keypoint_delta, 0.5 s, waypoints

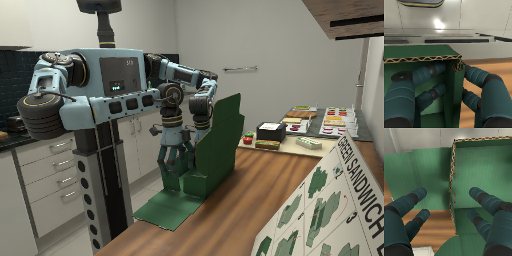R -58 294 655, 5 100 -3, 55 -1 84, 59, tips 19 -37 131, 19 37 131, -19 37 131, -19 -37 131. L 39 355 883, 9 98 15, 50 -18 85, 3, tips 18 10 128, 19 -9 127, -19 -9 127, -19 10 128. Base. Camera 1247, -2 25 97, 100 6 0

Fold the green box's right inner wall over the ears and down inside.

R430512426470504605532476544t500500500i500501500m500501500r500500500 L489508481517487529523491538t500480488i500527483m500527483r500467475 B500500500
